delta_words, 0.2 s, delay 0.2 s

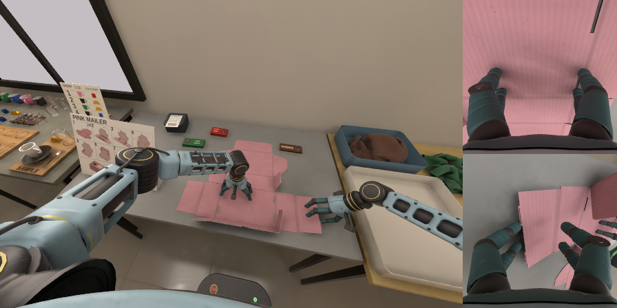R 338 641 248, -46 88 7, -87 -47 15, 59, tips 19 -36 131, 19 39 131, -19 40 131, -19 -40 131. L 21 669 357, 0 100 0, -98 0 18, 112, tips 18 66 131, 19 -66 131, -19 -66 131, -19 66 131. Base. Camera 1484, 0 75 66, 100 0 0

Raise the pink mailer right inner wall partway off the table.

R right 1 down 2 away 1 tipaway 1 open 5t500496500i500500500m500500500r500500500 L left 1 down 11 near 1 tipaway 0 close 11t501495501i500503501m500501501r500494502 B500500500
